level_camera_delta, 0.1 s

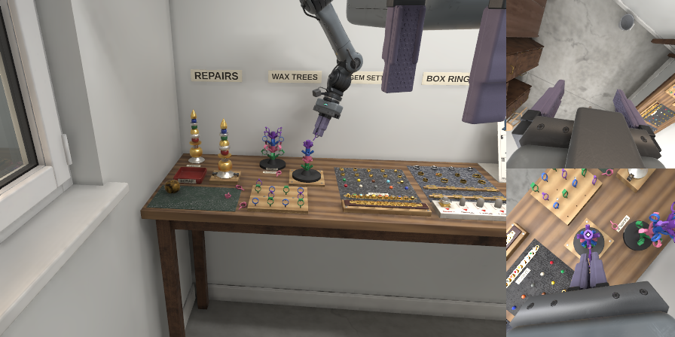R 247 461 1418, -36 90 -23, -68 -9 72, 8. L 148 66 314, 0 100 0, -25 0 97, 94. Base. Camera 628, 0 39 92, 100 1 0

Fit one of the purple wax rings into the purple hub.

R500502499501500501500 L500500500 B500500500
